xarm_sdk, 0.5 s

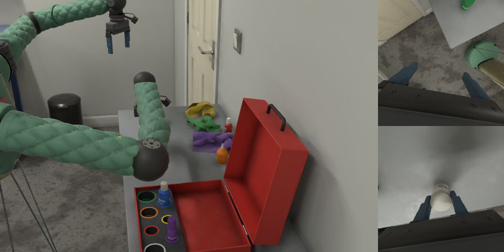R 622 133 53, 0 0 -100, 0 -100 0, 45. L 538 542 283, 0 0 -100, -64 -77 0, 110. Base. Camera 532 -1376 831, 15 88 -45, 99 -17 1
right.set_servo_cartesian([622.1, 132.7, 52.8, 179.9, 0.0, -0.1])
right.set_gripper_position(348)
left.set_servo_cartesian([538.5, 541.6, 283.4, 179.9, 0.1, -39.9])
left.set_gripper_position(850)
base.move(0.0, 0.0, 0.0)

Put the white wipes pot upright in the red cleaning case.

right.set_servo_cartesian([617.7, 121.1, 92.8, 179.9, 0.0, -0.1])
right.set_gripper_position(309)
left.set_servo_cartesian([538.5, 541.7, 283.4, 179.8, 0.1, -39.9])
